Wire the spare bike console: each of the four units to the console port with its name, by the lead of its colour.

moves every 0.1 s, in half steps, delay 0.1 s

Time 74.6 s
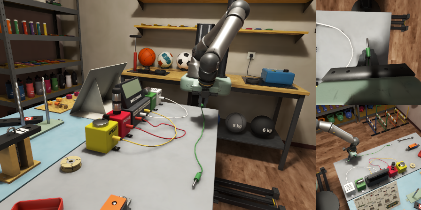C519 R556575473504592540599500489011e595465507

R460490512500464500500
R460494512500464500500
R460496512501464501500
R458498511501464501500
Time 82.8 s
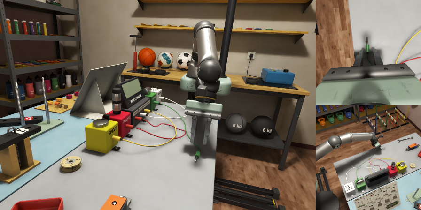C519 R538579387488592461404500529027e554491493

hold
hold
R502516490500506500500
R501530483500510500500
R501538486
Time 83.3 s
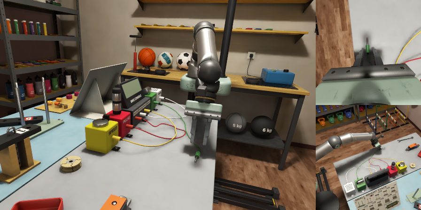C519 R538582386487592462405500532027e556496491

R499532493499502501500
R499524499
R500514500
hold
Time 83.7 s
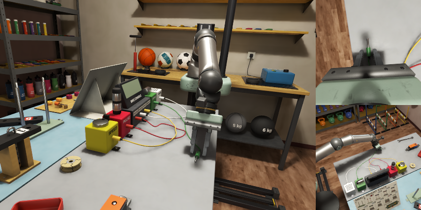C519 R538588384486591462406500534027e556501490

R500502500
R500500500500500500472
hold
hold
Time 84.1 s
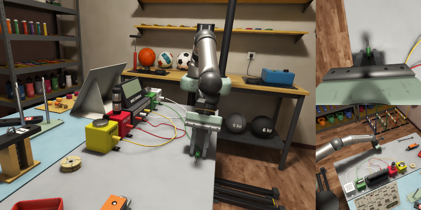C519 R538588384486591462406500534012e556501490

hold
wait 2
R498486507
R495468515500502500500
R489450529500512500500
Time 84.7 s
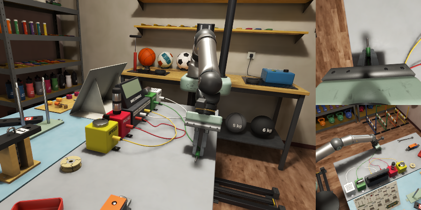C519 R537586385486591462406500534012e556496491

R485444543500524500500
R483450559500532500500
R480464570501536499500
R475478577501538499500
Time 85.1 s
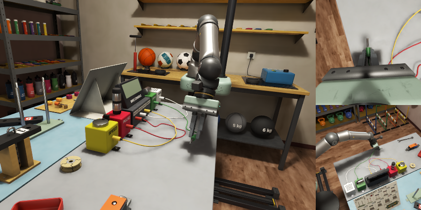C519 R534575396479591464414500551012e560478497

R475488580500538500500
R478496580501538501500
R478500580503538500500
R478500580501538499500
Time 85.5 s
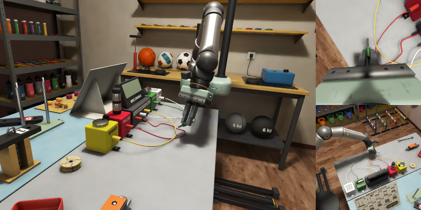C519 R528573416469591473436501576012e567467503

R477500578500538500500
R477500578501538501500
R478502580501538501500
R478500580501538501500
